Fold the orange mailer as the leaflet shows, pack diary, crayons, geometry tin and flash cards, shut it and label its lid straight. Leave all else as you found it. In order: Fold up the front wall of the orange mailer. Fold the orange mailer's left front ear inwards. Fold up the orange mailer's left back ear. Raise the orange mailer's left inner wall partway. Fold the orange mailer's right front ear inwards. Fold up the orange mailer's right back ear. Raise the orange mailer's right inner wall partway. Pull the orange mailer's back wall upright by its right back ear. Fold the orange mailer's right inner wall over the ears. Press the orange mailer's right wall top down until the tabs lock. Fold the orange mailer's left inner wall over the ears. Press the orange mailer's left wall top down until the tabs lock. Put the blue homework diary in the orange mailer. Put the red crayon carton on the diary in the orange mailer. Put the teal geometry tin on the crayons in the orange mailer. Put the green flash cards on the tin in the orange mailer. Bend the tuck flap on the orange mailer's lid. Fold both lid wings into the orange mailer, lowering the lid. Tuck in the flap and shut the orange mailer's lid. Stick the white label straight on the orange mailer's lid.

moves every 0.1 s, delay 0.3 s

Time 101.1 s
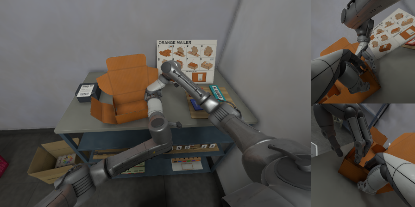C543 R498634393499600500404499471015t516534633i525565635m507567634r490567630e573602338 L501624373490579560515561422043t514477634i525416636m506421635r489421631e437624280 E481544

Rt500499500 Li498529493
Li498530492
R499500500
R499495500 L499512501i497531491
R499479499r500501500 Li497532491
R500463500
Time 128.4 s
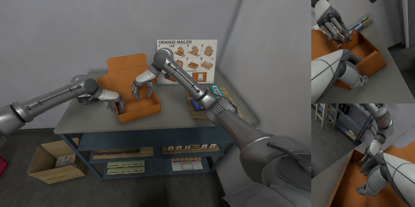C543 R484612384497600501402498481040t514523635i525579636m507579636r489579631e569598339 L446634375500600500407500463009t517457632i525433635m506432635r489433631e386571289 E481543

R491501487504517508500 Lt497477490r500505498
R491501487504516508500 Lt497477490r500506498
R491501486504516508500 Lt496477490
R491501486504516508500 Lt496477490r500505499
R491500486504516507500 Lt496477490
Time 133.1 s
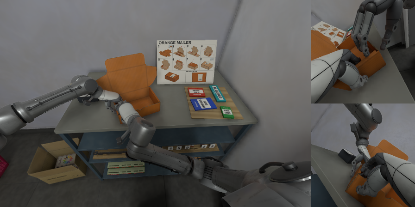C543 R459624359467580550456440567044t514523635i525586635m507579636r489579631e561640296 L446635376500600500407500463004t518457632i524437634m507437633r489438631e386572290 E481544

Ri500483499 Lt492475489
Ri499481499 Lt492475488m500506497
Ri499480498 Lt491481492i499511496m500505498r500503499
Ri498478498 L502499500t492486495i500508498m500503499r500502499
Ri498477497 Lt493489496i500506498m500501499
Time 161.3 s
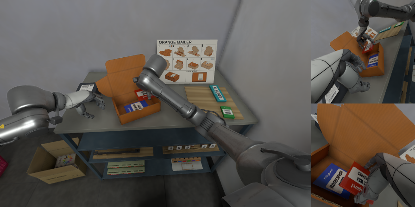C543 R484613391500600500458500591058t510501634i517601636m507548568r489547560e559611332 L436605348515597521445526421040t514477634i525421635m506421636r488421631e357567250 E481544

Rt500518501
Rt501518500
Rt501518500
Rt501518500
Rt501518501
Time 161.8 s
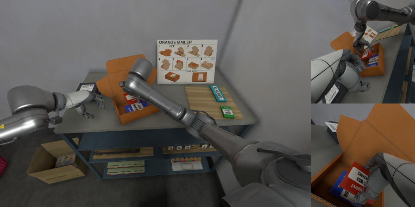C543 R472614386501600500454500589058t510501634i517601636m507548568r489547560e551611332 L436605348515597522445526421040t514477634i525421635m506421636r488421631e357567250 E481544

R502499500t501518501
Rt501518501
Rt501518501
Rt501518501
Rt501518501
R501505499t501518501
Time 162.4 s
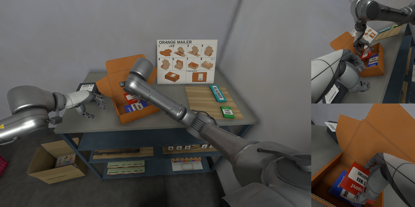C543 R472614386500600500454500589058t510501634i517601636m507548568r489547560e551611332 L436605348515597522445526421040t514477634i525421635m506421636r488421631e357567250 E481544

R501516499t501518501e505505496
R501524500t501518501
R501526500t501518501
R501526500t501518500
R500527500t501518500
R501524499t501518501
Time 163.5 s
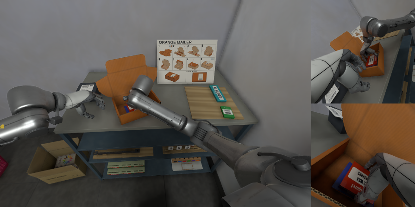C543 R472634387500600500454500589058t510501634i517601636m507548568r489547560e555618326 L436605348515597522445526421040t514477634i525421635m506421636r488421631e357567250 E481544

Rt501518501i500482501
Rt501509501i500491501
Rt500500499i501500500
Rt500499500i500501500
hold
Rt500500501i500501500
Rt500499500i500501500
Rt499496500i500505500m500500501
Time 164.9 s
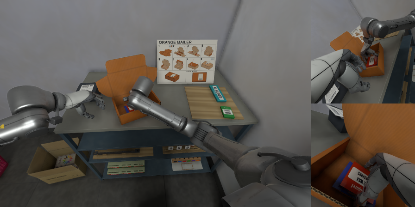C543 R472635387500600500454500589070t509492633i517610635m507547573r489545565e555619325 L436605348515597522445526421040t514477634i525421635m506421636r488421631e357567250 E481544

Rm500500502
hold
R501498500
R501495499
R501491499
R501480499
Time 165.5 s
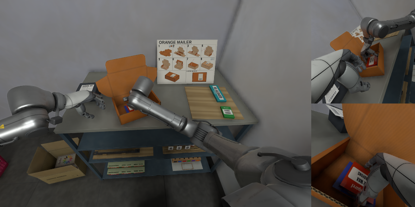C543 R472635387500600500454500589071t509491633i517610635m507547580r489544571e555619325 L436605348515597522445526421040t514477634i525421635m506421636r488421631e357567250 E481544

R501463500
R504452500500502500500
R509451501500504500500
R519462503501509501500e501485512
R530479506501514501500
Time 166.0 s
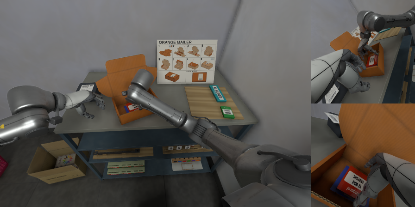C543 R472624387500600500455500589071t509492633i517610635m507547580r489544571e554616328 L436605348515597522445526421040t514477634i525421635m506421636r488421631e357567250 E481544

R538492508501518502500
R541498508501519502500
R541499508501520501500
R540500508501520501500
R540500508501519501500
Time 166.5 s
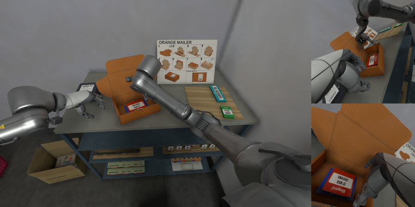C543 R485611390497600502476497597071t509492633i517610635m507547580r489544571e556612332 L436606348515597522445526421040t514477634i525421635m506421636r488421631e357567250 E481544

R540500508501519501500
R540500508501519501500e513501498
R541500508501520501500e513501498
R541500508501520501500e512501497
R542501509501520501500e512501497
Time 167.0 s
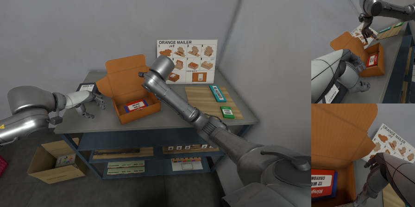C543 R505611395496600505510496599071t509492633i517610635m507547580r489544571e563615329 L436606348515597522445526421040t514477634i525421635m506421636r488421631e357567250 E481544

R543502509501519501500
R544503509501519501500
R545504510501519501500
R547505510501519501500
R548505510501519501500
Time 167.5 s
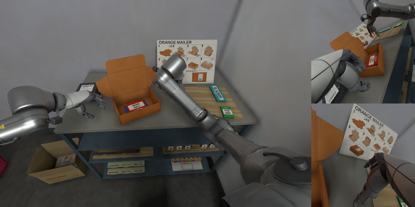C543 R527611400495600508544495590071t509492633i517610635m507547580r489544571e570616327 L436606348515597522445526421040t514477634i525421635m506421636r488421631e357567250 E481544

R548506510502520501500e514498498
R548506510502520501500e514497499
R549506511501519501500e512496500
R548506511501519502500e510496501
R548506510502519501500e509495502
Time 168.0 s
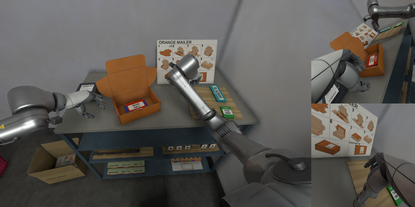C543 R551614407495599512572495569071t509492633i517610635m507547580r489544571e576616325 L436606348515597522445526421040t514477634i525421635m506421636r488421631e357567250 E481544

R548506510502519501500e508494502
R548505510501520501500e508491504
R548505510501520501500
R547506511501519501500
R548506511502519501500
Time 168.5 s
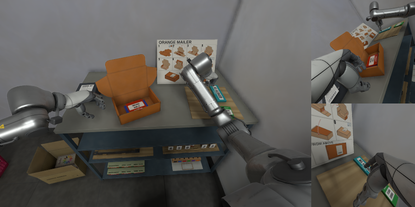C543 R576618413496599515591497541071t509492633i517610635m507547580r489544571e582615325 L436605348515597522445526421040t514477634i525421635m506421636r488421631e357567250 E481544

R548505511502519501500
R537504508502515501500
R518501503501508500500
hold
hold
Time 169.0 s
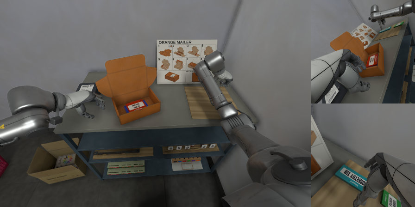C543 R601622420499599517600500507071t509492633i517610635m507547580r489544571e585609328 L436606348515597522445526421040t514477634i525421635m506421636r488421631e357567250 E481544

hold
hold
hold
R499499499
hold
hold
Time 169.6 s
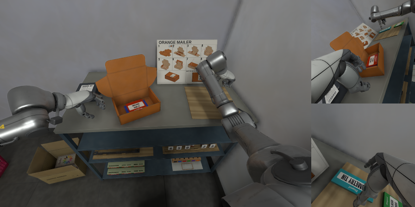C543 R603622421500598518600500503071t509492633i517610635m507547580r489544571e585607330 L436606348515597521445526421040t514477634i525421635m506421636r488421631e356567250 E481544

hold
Rm500500501
Ri502501500m499501512r500498506
Rt500499500i505502500m498512535r499500526
Ri507502500m499543550r498529554
Rt500499500i506501500m500557542r499559553
Rt500499500m501547520r501562532
Rm501525503r501544507
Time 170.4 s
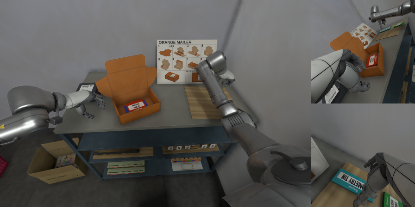C543 R603622421500598518600500503072t509491633i519611635m506548595r489541580e585607330 L436606348515597521445526421040t514477634i525421635m506421636r488421631e357567250 E481544

Rm501513499r501520499
Rr500509499
R500501500t501505501i500497501m500495500r500495499
R500506503t501509501i500493501m500488500r500489500
R501510505t502511500i500490500m500488500r500489500
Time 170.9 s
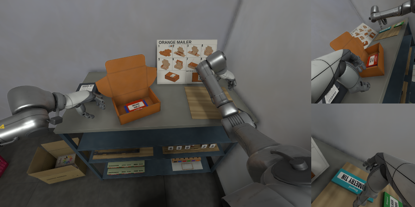C543 R603622421500598518600500503104t509490633i525612635m506608635r489610632e585607330 L436606348515597521445526421040t514477634i525421635m506421636r488421631e357567250 E481544

R501512505t502510500i500490500m500496500r500496500
R501511504t500503500i500497499m500497500r500496500
R501511502t500503500i500498500
R501510500t500502500i500501500m500499500
R500509499t500509500i500497500m500499500
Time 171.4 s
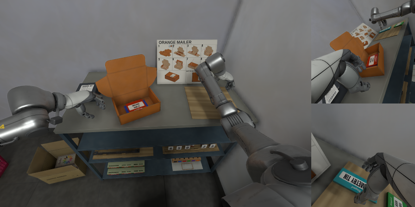C543 R603626423500598518600500503083t511502634i525601636m506599635r489601631e584607330 L436606348515597521445526421040t514477634i525421635m506421636r488421631e357567250 E481544

R499510499t500501500e500501499
R499514499t500504500i500497500m500498500
R500513498t499496500m501500500
R500507499m500501500
Rm500501500
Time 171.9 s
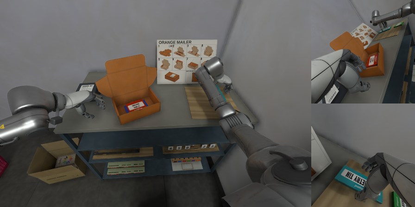C543 R603632424500598518600500503074t512508634i525598635m506598635r489598631e584608329 L436606348515597521445526421040t514477634i525421635m506421636r488421631e357567250 E481544

hold
hold
hold
hold
hold
hold
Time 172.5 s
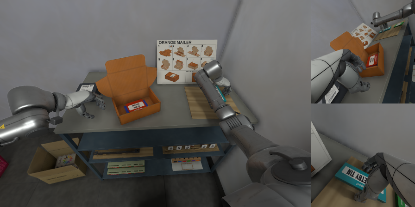C543 R603636424500598518600500503077t511504634i525597636m507597635r489598631e584609328 L436606348515597521445526421040t514477634i525421635m506421636r488421631e357567250 E481544

Rt500501500i500498500m500497501r500497500
Rt501504500i500496500m500495500r500495500
Ri500496500
Rt501504500i500496500m500495500r500495500
Rt501504500i500495500m500495500r500495500
Rm500495500r500495500
Rt501504500i500495500m500495500r500495500
Rt501504500i500495500m500495500r500495500
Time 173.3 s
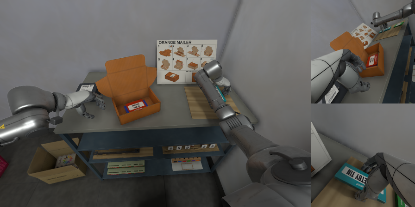C543 R603636424500598518600499503070t512508634i525593636m507595635r489593631e584609328 L436606348515597521445526421040t514477634i525421635m506421636r488421631e357567250 E481544

Rt501504500i500495500m499495500r500495500
Rt501504500i500495500m499495500r500495500
Rt500499500i500495500m499495500r500499500
Ri500501500m500495500r500501500
Ri500501500m500495500
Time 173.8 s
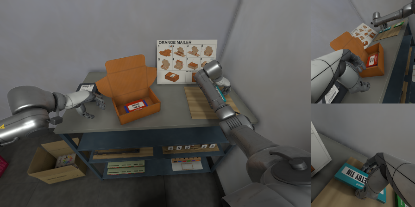C543 R603635424500598518600499503059t512513634i525586636m507590635r489585631e584609328 L436606348515597521445526421040t514477634i525421635m506421636r488421631e357567250 E481544

Rm500495500
Rm500495500
Rm500495500
Rm500495500
Rm500495500
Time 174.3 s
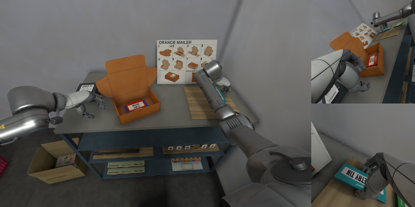C543 R603635424500598518600499503058t512512634i525585636m507586635r489585632e584609328 L436606348515597521445526421040t514477634i525421635m506421636r488421631e357567250 E481544

Rt500504500i500498500m500499500r500499500
Rt501511499i500495499m499498499
Rt501518498i500491499m499496499r500498500
Rt501518498i499491499m499495499r500497499
R500497498t501518498i499489499m500493499
R500492498t501518498
R500482499t501518498m500493499r500498500
R499467499t501519498
R494459497500498500500t501519498
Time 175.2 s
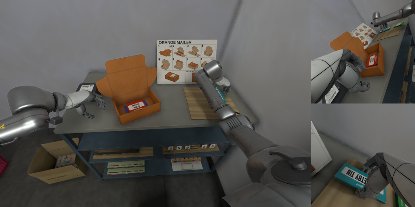C543 R603635424500598518600500503053t513514634i525583636m506584635r489584631e584609328 L436606348515597521445526421040t514477634i525421635m506421636r488421631e357567250 E481544

R482461494500492500500t501519498
R471471491500487500500t501519497
R463483489500483500500t501519497e499508494
R459492488500482500500t500519497e499511492
R458496487499481500500t500519497
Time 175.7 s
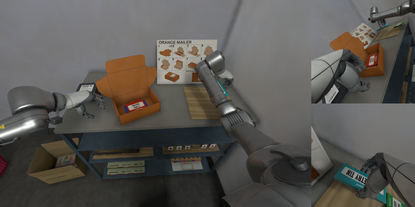C543 R600621423499598518600500508053t513514634i525583636m507583635r489584631e584606331 L436606348515597521445526421040t514477634i525421635m506421636r488421631e356567250 E481544

R458496488499481500500t500519497
R457496488500481501500t500519497
R458495488500481501500t500519497
R458495488500481501500t500518497
R458495488499481500500t500518497e494505498
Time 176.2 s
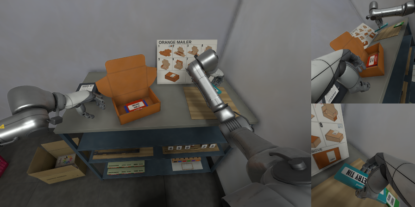C543 R580616417494598516592499539053t513514634i525583636m507583635r489584631e584612327 L436606348515597521445526421040t514477634i525421635m506421636r488421631e357567250 E481544

R458495488500481500500t500519498e495504499
R458495488500481500500t500519498e493503499
R458495488500481501500t500519498e491503500
R458495488499481501500t500519497
R459495488499481501500t500519497
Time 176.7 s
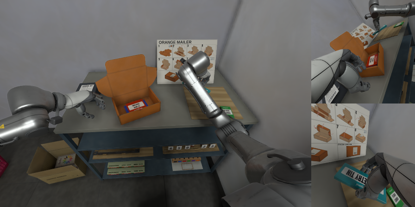C543 R558613411489598514574499567053t513514634i525583636m507583635r489584631e581616324 L436605348515597521445526421040t514477634i525421635m506421636r488421631e357567250 E481544

R459495488500481500500t500519497
R458496488500481500500t499519497
R458497489500481501500t499519497
R457498489500481501500t499519497e489499503
R457499488500481501500t499519497e489499504
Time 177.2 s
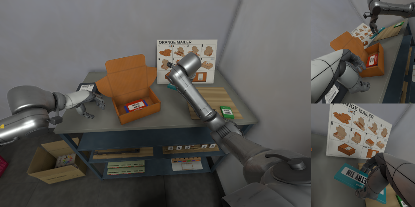C543 R536612404485599509547499588053t513514634i525583636m507583635r489584631e576617324 L436605348515597521445526421040t514477634i525421635m506421636r488421631e357567250 E481544

R457499488500482500500t499519497e487499504
R456501488500482500500t499519497e485499504
R455501488500481501500t499518497
R456502488500481501500t499518497
R456502488500481501500t499519497
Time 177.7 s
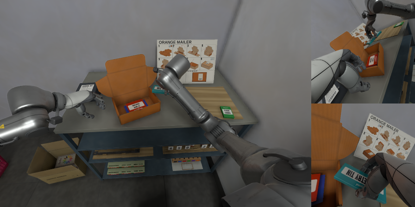C543 R514611398484599503515499599053t513514634i525583636m507583635r489584631e569617325 L436605348515597521445526421040t514477634i525421635m506421636r488421631e357567250 E481544

R455502488500481501500t499519498
R456502489500481501500t499519498
R456503489500482500500t499519498
R456502488500482500500t499519497
R462502489500484501500t499519497
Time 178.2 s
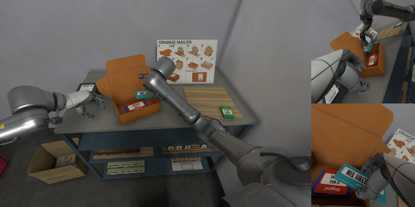C543 R490613391483599497481499598053t513514634i525583636m507583635r489584631e561617327 L436606348515597521445526421040t514477634i525421635m506421636r488421631e357567250 E481544

R480500494500491501500t499519497
R495499498t498518497
Rt498518497
Rt498519497
Rt498519497
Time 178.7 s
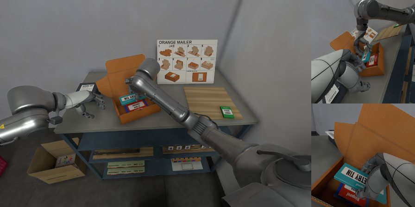C543 R471615386485599493455500589053t513514634i525583636m507583635r489584631e553614329 L436606348515597522445526421040t514477634i525421635m506421636r488421631e357567250 E481544

Rt498519497
R503499500t498519497
Rt498519497
Rt498519497
Rt498519497
Rt498519497
